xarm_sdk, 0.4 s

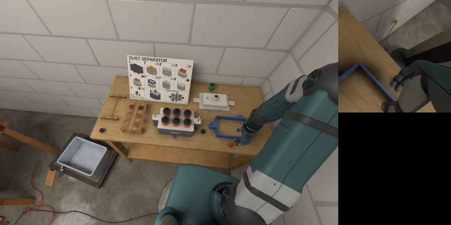R 441 -67 64, 47 21 -86, -83 -24 -51, 34, tips 15 22 124, 21 71 126, 5 72 126. Base. Head 21 58. Camera 4 197 826, 49 19 -85, 35 -94 0
arm.set_servo_cartesian([441.2, -66.5, 64.4, -149.2, 3.3, -72.1])
arm.set_gripper_position(303)
arm.move_thumb(14.8, 22.2, 124.1)
arm.move_index(21.1, 71.3, 125.5)
arm.move_middle(4.5, 71.6, 125.5)
base.move(0.0, 0.0, 0.0)
head.move(20.6, 58.3)

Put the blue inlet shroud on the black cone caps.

arm.set_servo_cartesian([441.6, -67.5, 46.7, -149.1, 3.4, -72.0])
arm.set_gripper_position(210)
arm.move_thumb(14.8, 27.2, 124.1)
arm.move_index(21.1, 65.3, 125.6)
arm.move_middle(4.5, 66.6, 125.5)
